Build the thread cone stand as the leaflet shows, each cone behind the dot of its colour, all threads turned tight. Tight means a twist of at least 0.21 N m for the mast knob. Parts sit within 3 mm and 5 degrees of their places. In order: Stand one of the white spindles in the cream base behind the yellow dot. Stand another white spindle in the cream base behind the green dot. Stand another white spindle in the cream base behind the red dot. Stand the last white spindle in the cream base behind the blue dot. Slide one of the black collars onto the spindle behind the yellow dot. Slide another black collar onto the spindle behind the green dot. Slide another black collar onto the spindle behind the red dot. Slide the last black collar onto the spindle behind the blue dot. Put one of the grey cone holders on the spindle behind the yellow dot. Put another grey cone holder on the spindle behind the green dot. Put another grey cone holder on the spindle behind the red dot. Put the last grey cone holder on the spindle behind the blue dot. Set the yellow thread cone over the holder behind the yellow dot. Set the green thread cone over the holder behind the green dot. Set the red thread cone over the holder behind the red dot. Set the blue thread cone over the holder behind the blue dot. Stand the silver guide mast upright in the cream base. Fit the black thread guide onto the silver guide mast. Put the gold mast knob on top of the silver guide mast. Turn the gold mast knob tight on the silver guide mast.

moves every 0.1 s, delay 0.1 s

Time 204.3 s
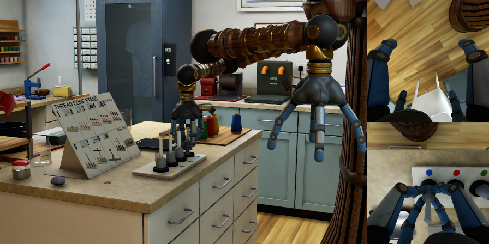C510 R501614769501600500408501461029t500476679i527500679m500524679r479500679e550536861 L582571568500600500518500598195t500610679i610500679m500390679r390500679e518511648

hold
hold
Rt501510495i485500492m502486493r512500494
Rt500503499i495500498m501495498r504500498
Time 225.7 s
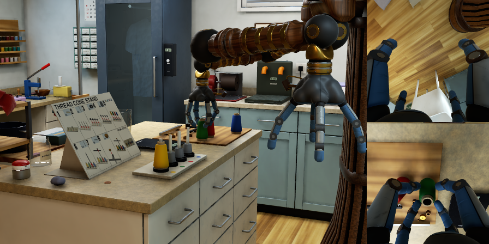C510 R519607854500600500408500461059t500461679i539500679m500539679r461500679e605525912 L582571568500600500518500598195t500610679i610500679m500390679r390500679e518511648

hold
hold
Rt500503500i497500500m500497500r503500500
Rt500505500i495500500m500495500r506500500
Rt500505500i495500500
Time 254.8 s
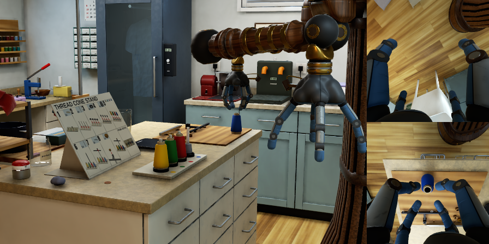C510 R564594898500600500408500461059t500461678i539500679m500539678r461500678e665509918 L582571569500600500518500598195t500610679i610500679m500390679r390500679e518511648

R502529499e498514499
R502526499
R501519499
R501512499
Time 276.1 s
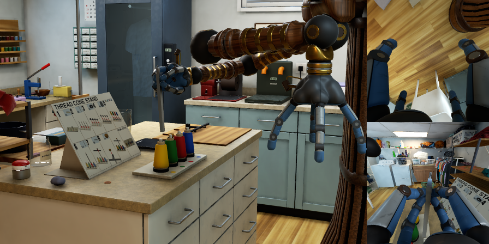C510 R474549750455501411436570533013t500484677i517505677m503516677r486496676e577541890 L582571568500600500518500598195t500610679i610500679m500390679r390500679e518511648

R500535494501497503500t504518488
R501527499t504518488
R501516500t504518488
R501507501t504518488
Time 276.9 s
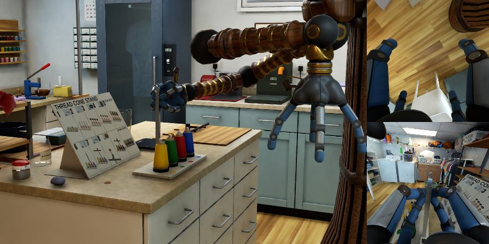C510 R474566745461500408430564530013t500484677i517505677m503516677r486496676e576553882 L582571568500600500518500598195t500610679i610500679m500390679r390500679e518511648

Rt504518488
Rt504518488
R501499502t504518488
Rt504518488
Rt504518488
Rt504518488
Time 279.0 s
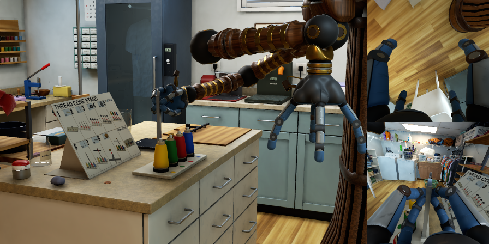C510 R474570746461503408430565531013t500484677i517505677m503516677r486496676e577553883 L582571568500600500518500598195t500610679i610500679m500390679r390500679e518511648

Rt504518488
Rt504518488m484474481
Rt504518488
Rt504518488
R501500501t504518488
R501503501t504518488
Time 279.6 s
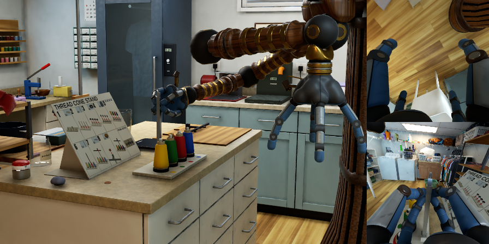C510 R474571747461503408430564531013t500484677i517505677m503516677r486496676e577554882 L582571568500600500518500598195t500610679i610500679m500390679r390500679e518511648

R502507501t504518488
R502510501t504518488
R501511501t504518488e504514493
R501509501t504518488e503512493
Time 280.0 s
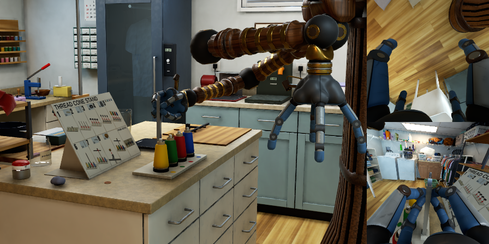C510 R474575747461503408430564531013t500484677i517505677m503516677r486496676e578556881 L582571568500600500518500598195t500610679i610500679m500390679r390500679e518511648

R501505501t504518488e501506495
Rt504518489i476481484e499502497
R502500501t504518489
Rt504518488
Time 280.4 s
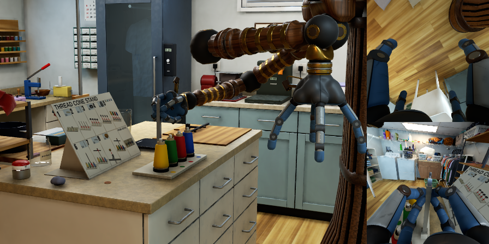C510 R474577747461503408430564531013t500484677i517505677m503516677r486496676e579559880 L582571568500600500518500598195t500610679i610500679m500390679r390500679e518511648

Rt504518488
Rt502510494i485495492m491485491r510510494
Rt500501500i499499500m499498500r501501500
Rt500499500i501500500m500501500r499500500
Rt500498500i501499500m499501500r498501500
Rt500498499i501499499m498502499r498501500
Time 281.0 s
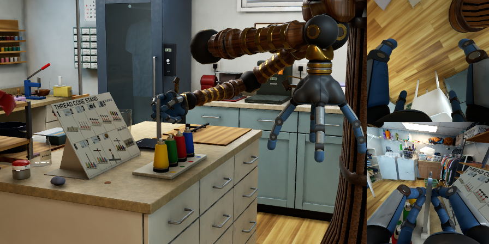C510 R474577747461503408430564531017t500482678i519506678m505518677r485494676e580560880 L582571568500600500518500598195t500610679i610500679m500390679r390500679e518511648

Rt500498499i502499499m498502499r497501500
R501499500t500491500i509497500m498509500r489503501
Rt500489501i512495501m497512501r486505502
Rt500492502i508496502m497509502r489504502
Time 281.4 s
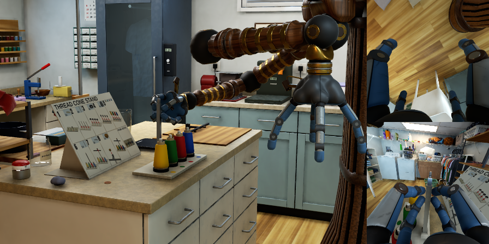C510 R474577746461503408430564531029t500475677i524504677m502523677r478496677e579560880 L582571568500600500518500598195t500610679i610500679m500390679r390500679e518511648

Rt500498501r495502501
R502498504m499501501r499501501
R505497508
R508495515500501500500i500499500
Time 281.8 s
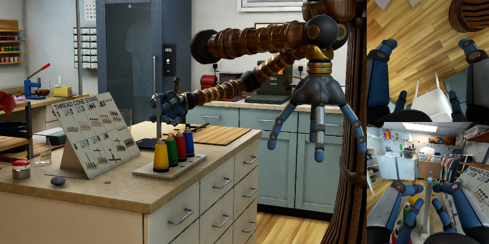C510 R474577747461503408430564531040t500471679i530501679m500530679r470500678e580559880 L582571568500600500518500598195t500610679i610500679m500390679r390500679e518511648

R512493525500501499500
R516494537501502497500
R518496547502505493500e525472535
R515498543503506493500e522472531
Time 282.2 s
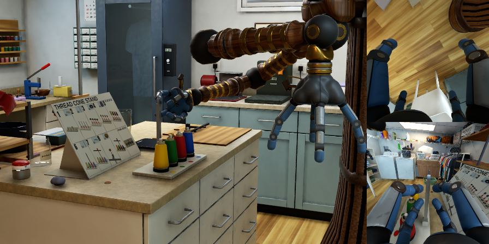C510 R479575760458506409434567535040t500471679i530500679m500530679r470500679e587556888 L582571568500600500518500598195t500610679i610500679m500390679r390500679e518511648

R508499523502503496500e513491513
Re505508498
Re503513494
Re504514494
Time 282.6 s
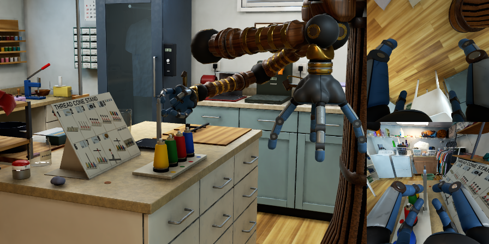C510 R482575769455510411439569539040t500471679i530500679m500530679r470500679e594551896 L582571568500600500518500598195t500610679i610500679m500390679r390500679e518511648

R502499501e505515493
Re506517492
R504500511501502497500t500498500i502500500m500502500r498500500e510508500
R510505534503507490500e520484520
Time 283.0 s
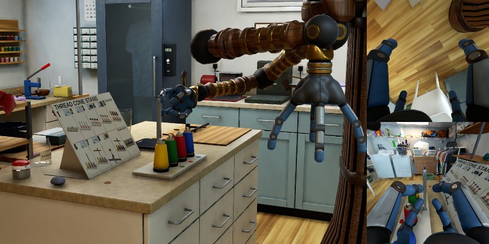C510 R482575769454511412440570539040t500471679i530500679m500530679r470500679e597557894 L582571568500600500518500598195t500610679i610500679m500390679r390500679e518511648

R515506554505512485500e528460535
R518506560506514484500t500499500e527446537
R518506558506513483500e520437533
R516507557506513483500e515431528
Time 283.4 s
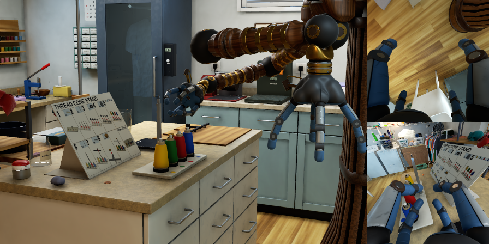C510 R488579792443528423464577554044t500468679i532500679m500532679r468500679e609543907 L582571569500600500518500598195t500610679i610500679m500390679r390500679e518511648

R514507557506513483500e511430521
R515507557506513483500e512435515
R515507557506513483500e516451510
R516507558506513482500e514455506
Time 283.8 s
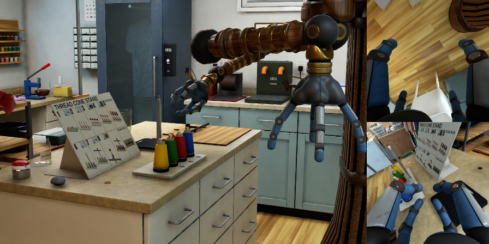C510 R493583818439549438496576565045t500468679i532500679m500532679r468500679e616513917 L582571568500600500518500598195t500610679i610500679m500390679r390500679e518511648

R516507559506514482500e510453503
R515507560507514482500e505453500
R514508559507514481500e502458498
R514507559506514481500e498463496
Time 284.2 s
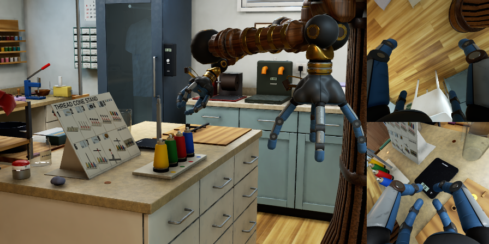C510 R500587846444570456529567569045t500468679i532500679m500532679r468500679e623494919 L582570569500600500518500598195t500610679i610500679m500390679r390500679e518511648

R515508560506514482500
R515507560507514482500
R514508560507514482500
R514508559506514482500
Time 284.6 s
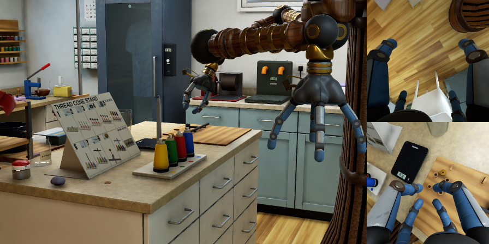C510 R506591873458587474559548564045t500468679i532500679m500532679r468500679e624479917 L582571569500600500518500598195t500610679i610500679m500390679r390500679e518511648

R514508559506514481500
R513508559507514481500
R513509558507514482500
R512508554506513483500
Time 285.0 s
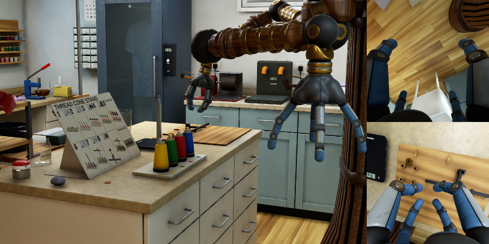C510 R513596900479597490582523552045t500468679i532500679m500532679r468500679e618473915 L582571569500600500518500598195t500610679i610500679m500390679r390500679e518511648

R511508548505511485500
R509512535504508488500
R506516522503506492500
R503517510502503496500
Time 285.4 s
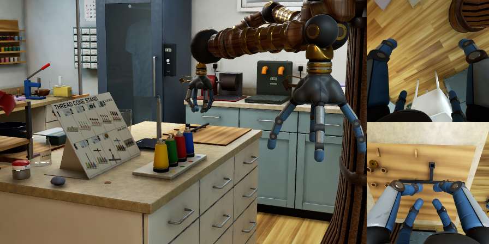C510 R518601920497600498592503540045t500468679i532500679m500532679r468500679e610475913 L582571569500600500518500598195t500610679i610500679m500390679r390500679e518511648

R501513502
R501507499501500499500
hold
hold
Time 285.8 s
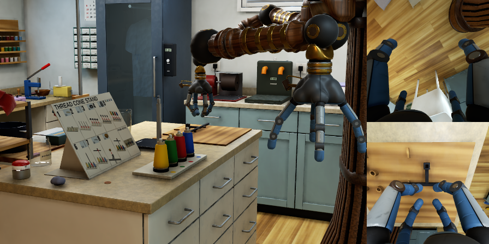C510 R518605922500600500593500538045t500468679i532500679m500532679r468500679e606479913 L582571569500600500518500598195t500610679i610500679m500390679r390500679e518511648

hold
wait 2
R501500498
R501500497
hold
